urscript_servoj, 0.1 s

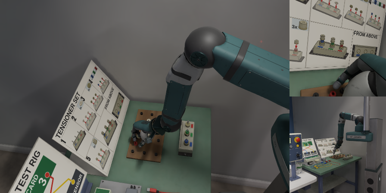R joints 29 68 105 -34 31, 556 -236 925, 27 20 -94, 61 -79 0, 12, tips 15 28 125, 16 66 126, 6 43 74. Torso joints 887. Camera 476 310 1824, 4 -66 -75, -100 1 -6
servoj([0.4985, 1.1856, 1.8294, -0.5946, 0.5328])
rq_move(223)
set_thumb([0.015, 0.028, 0.125])
set_index([0.016, 0.066, 0.126])
set_middle([0.006, 0.043, 0.074])
set_torso([0.887])

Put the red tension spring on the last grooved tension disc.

servoj([0.5072, 1.1978, 1.8017, -0.5786, 0.5296])
set_middle([0.006, 0.044, 0.075])
